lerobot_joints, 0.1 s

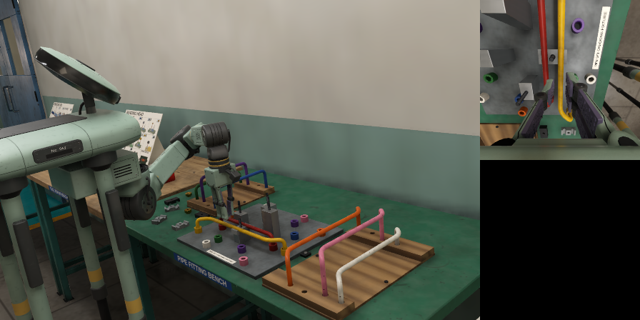R joints -30 103 60 135 59 100 -22, 438 -191 100, 0 0 -100, -100 0 0, 20. Torso joints 600. Base. Camera -365 -1365 652, 58 77 -27, 77 -62 -13
{"j1.pos": -30.0, "j2.pos": 103.4, "j3.pos": 59.7, "j4.pos": 135.3, "j5.pos": 58.7, "j6.pos": 100.3, "j7.pos": -21.8, "grip.pos": 17, "t1.pos": 599.7, "forward.pos": 0.0, "left.pos": 0.0, "turn_left.pos": 0.0}

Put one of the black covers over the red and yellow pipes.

{"j1.pos": -35.4, "j2.pos": 107.4, "j3.pos": 56.0, "j4.pos": 132.0, "j5.pos": 53.9, "j6.pos": 101.2, "j7.pos": -19.6, "grip.pos": 50, "t1.pos": 600.5, "forward.pos": 0.0, "left.pos": -0.1, "turn_left.pos": 0.0}
